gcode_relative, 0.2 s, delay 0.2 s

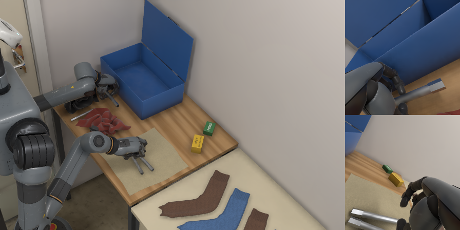R 459 -133 871, 35 -2 -94, 90 -27 34, 11, tips 17 27 107, 26 65 109, 6 43 75, -13 40 67. L 533 242 839, 5 1 -100, -96 -27 -5, 6, tips 17 -29 108, 25 -58 109, 6 -45 65, -13 -42 58. Base. Camera -135 -1134 2242, 43 57 -70, 84 -54 7

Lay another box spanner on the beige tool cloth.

T1 G91 G1 X0.5 Y-3.4 Z0.9 A0.0 B0.0 C0.0 S10.3
T2 G91 G1 X-1.3 Y-2.7 Z7.5 A0.0 B0.0 C0.0 S0.0
